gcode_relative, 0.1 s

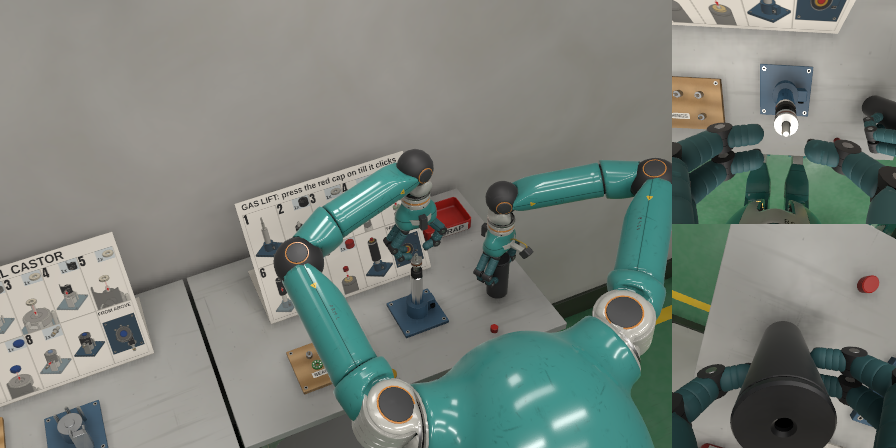R 460 -205 69, -1 -1 -100, -43 90 -1, 41, tips 0 -31 130, 12 28 131, -12 27 131. L 478 -7 211, -1 1 -100, 0 -100 -1, 31, tips 0 25 129, 12 -23 130, -12 -23 131. Base. Camera -588 490 1404, 70 -21 -68, -36 -93 -8

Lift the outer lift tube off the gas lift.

T1 G91 G1 X0.7 Y0.1 Z-2.7 A0.0 B0.0 C0.0 S26.4
T2 G91 G1 X0.4 Y-0.7 Z-7.0 A0.0 B0.0 C0.0 S31.3
